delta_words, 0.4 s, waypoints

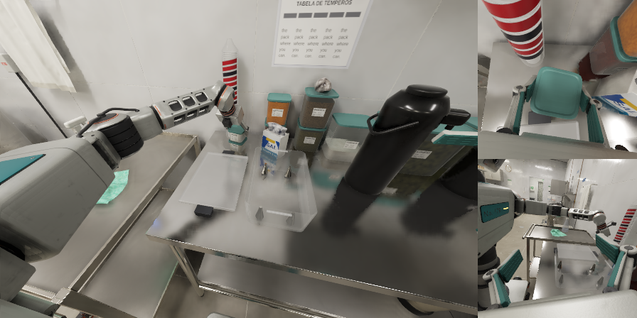R 330 170 172, -96 7 26, 23 -34 91, 144. L -2 385 715, 23 82 53, 92 0 -40, 80. Camera 486, 0 62 79, 100 0 0

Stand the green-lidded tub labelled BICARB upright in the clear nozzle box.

R right 0 open 1 L left 1 up 36 near 26 ccw 1 close 10
